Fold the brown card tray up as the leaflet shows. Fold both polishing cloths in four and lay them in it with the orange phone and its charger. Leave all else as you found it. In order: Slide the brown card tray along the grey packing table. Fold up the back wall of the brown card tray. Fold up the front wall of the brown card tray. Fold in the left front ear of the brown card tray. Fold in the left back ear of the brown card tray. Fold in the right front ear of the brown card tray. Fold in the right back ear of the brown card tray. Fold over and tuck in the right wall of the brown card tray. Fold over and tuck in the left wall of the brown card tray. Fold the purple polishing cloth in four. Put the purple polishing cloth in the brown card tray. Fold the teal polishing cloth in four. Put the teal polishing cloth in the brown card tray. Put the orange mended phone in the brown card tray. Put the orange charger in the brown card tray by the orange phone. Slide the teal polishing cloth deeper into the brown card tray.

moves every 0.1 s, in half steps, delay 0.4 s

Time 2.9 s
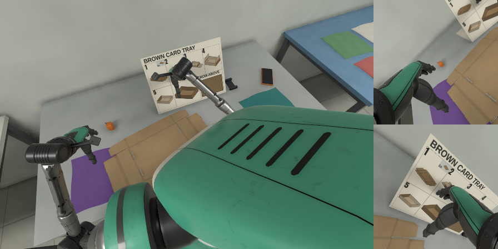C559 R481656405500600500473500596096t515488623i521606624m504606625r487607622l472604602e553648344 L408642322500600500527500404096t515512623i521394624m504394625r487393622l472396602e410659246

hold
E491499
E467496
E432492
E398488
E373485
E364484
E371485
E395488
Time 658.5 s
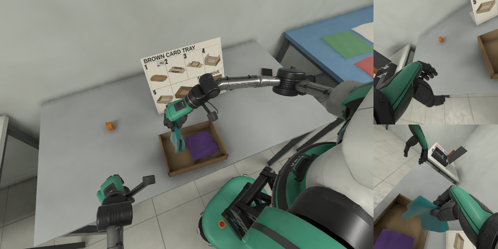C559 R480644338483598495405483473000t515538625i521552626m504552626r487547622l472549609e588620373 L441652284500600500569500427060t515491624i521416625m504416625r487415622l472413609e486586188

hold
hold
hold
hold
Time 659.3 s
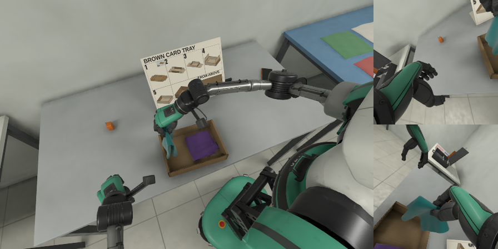C559 R474644334483598495405483472000t515538625i521552626m504552626r487547622l472549609e583619370 L441652284500600500569500427060t515491624i521416625m504416625r487415622l472413609e486586188

hold
hold
hold
hold
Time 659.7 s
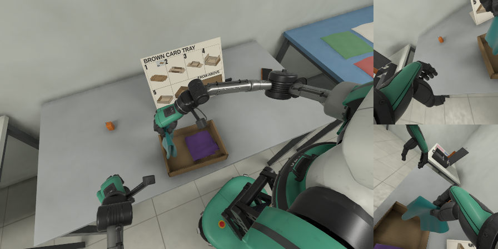C559 R474644334483598495405483472000t515538625i521552626m504552626r487547622l472549609e583619370 L441652284500600500569500427060t515491624i521416625m504416625r487415622l472413609e486586188

R484500496
R469500492499500501500
R460500486
R459502488500500503500
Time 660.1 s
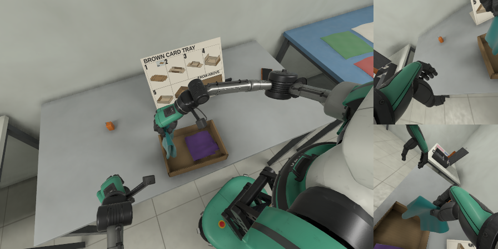C559 R474644334483598495405483472000t515538625i521552626m504552626r487547622l472549609e583619370 L441652284500600500569500427060t515491624i521416625m504416625r487415622l472413609e486586188

R459502488500500506500
R460502489
R460500489
R463502489500500503500
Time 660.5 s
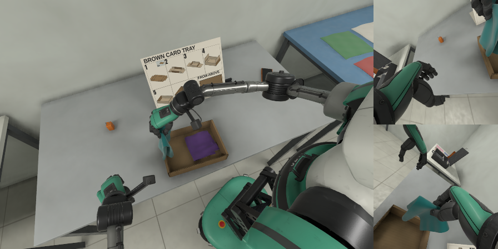C559 R468645332483598494406482472000t515538625i521552626m504552626r487547622l472549609e577618366 L441652284500600500569500427060t515491624i521416625m504416625r487415622l472413609e486586188

R477512492499500504500
R491522497
R501526501499500504500
R504526501
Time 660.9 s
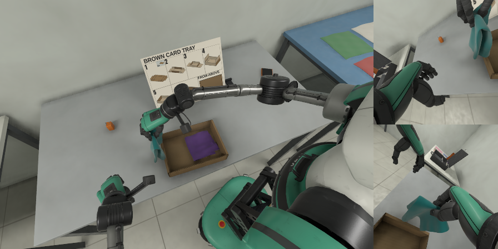C559 R459645330481598494406480472000t515538625i521552626m504552626r487547622l472549609e570617361 L441652284500600500569500427060t515491624i521416625m504416625r487415622l472413609e486586188

R504528501499500504500
R504526501
R514522505499500504500e520512511
R524514507500500506500e529512519
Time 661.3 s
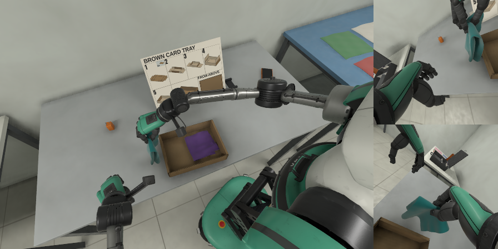C559 R457650329478597493407477472000t515538625i521552626m504552626r487547622l472549609e571620360 L441652284500600500569500427060t515491624i521416625m504416625r487415622l472413609e486586188

R533512509500500506500
R533512509499500504500
R530508509497500506500
R526506508497500506500
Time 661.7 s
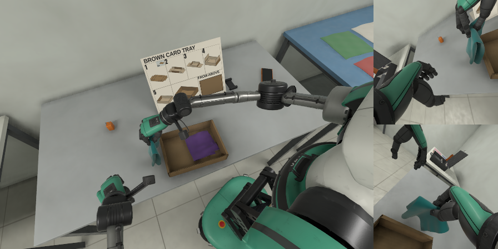C559 R459654330476597493407475473000t515538625i521552626m504552626r487547622l472549609e575623362 L441652283500600500569500427060t515491624i521416625m504416625r487415622l472413609e486586188

R526504508497500506500
R526504508497500506500
R527504507497500506500
R527504507499500504500
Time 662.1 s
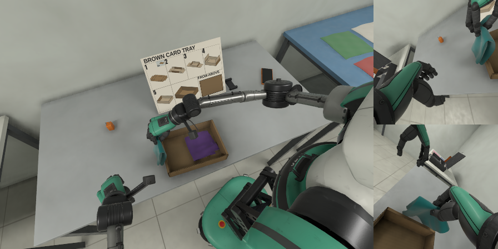C559 R465657332472596492408471473000t515538625i521552626m504552626r487547622l472549609e582626365 L441652284500600500569500427060t515491624i521416625m504416625r487415622l472413609e486586188

R527506507499500504500
R524510507499500504500
R524514507499500504500
R521514507499498504500
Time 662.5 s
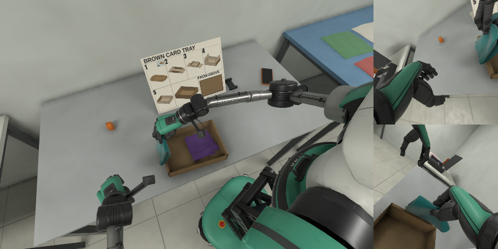C559 R470657333468594491409467474000t515538625i521552626m504552626r487547622l472549609e589629367 L441652284500600500569500427060t515491624i521416625m504416625r487415622l472413609e486586188

R523514505499498504500
R523514508499500504500
R524512507497500506500
R524514507
